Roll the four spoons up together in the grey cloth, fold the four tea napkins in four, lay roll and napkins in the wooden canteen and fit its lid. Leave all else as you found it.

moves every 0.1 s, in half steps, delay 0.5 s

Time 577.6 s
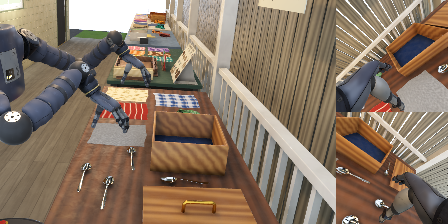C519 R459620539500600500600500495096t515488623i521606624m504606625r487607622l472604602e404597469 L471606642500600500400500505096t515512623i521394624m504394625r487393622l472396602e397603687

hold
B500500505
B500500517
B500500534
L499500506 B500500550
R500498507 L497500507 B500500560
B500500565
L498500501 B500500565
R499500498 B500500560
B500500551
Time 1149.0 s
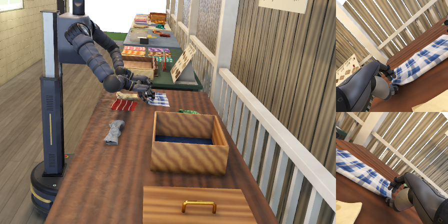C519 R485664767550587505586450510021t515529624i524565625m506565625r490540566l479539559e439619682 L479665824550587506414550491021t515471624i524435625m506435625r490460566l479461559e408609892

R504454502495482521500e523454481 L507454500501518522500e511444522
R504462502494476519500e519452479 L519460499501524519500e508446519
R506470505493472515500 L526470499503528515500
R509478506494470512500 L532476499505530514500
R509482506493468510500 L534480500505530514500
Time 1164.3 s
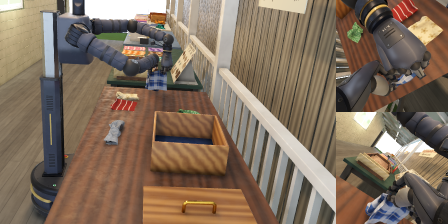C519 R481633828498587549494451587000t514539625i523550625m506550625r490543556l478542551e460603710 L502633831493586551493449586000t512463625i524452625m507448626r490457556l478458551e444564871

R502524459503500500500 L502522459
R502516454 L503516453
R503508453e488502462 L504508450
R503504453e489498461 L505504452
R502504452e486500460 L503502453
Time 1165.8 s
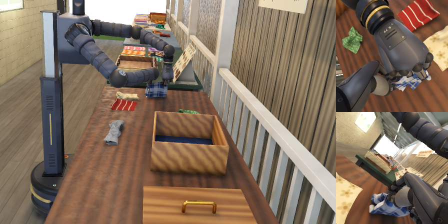C519 R483645796498584554493446584000t514539625i523550625m506550625r490543556l478542551e446613685 L505645797493583555493445583000t512463625i524452625m507448626r490457556l478458551e454572844

R501536470497500500500 L502534469496500498500e496536471
R502536469496500501500 L502536469e493542466
R503532470 L502534472497500500500e493538466
R503530473497500500500 L503528473497500500500e491532467
R501526477 L502524479497500500500e492524471
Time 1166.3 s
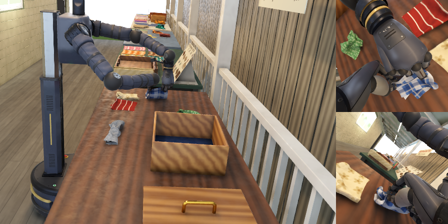C519 R484652784498585553493447585000t514539625i523550625m506550625r490543556l478542551e440615679 L506652786493584554494446584000t512463625i524452625m507448626r490457556l478458551e455577833

R500520483497500500500 L500522483e493520473
R499516488 L501516487499500498500
R499512491 L500510490
hold
L502502499
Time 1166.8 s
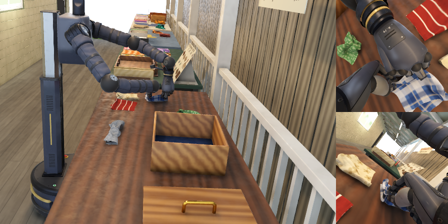C519 R485661776498586551493450586000t514539625i523550625m506550625r490543556l478542551e436617676 L506661777493585552493448585000t512463625i524452625m507448626r490457556l478458551e453587823

R500500500
hold
L500498500498500501500t505479493
Lt504486495i499503498m499504496r500501502l500500501
Lt503498499i501490502m500495499r500501504l501502505
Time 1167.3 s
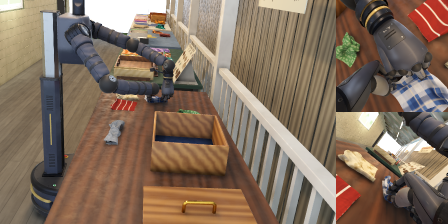C519 R485664773499587550493450586000t514539625i523550625m506550625r490543556l478542551e435618675 L507664775494586551493449586000t512463625i524452625m507448626r490457556l478458551e452590819

Lt503507500i501485501m500488500r501503507
Lt503510500i501483501m500488500r500502508l501502506
Li499490499l500501504
Li499497499m500497500l500500503
Lt500501500
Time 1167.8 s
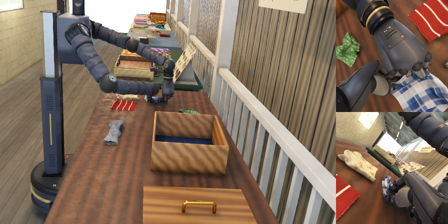C519 R485664773499587550493450587000t514539625i523550625m506550625r490543556l478542551e435618675 L507664775493586550493449586000t512462625i524450625m506447625r490458557l478458552e452590818

Lr500500501
hold
hold
hold
L499494496499500498500
L501486492497500500500
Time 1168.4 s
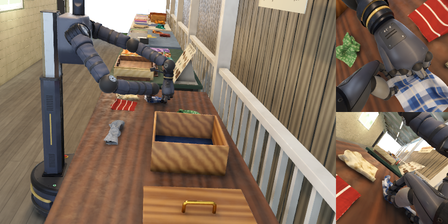C519 R485664773499587550493450587000t514539625i523550625m506550625r490543556l478542551e435618675 L507664775493586550493449586021t515471624i524435625m506435625r490460566l478461559e452590818

L506476491493500500500
L507468493490500500500
L507458503489500498500
L508454514487500499500
L506458533484500499500
L502466548483500497500
L498480558483500497500
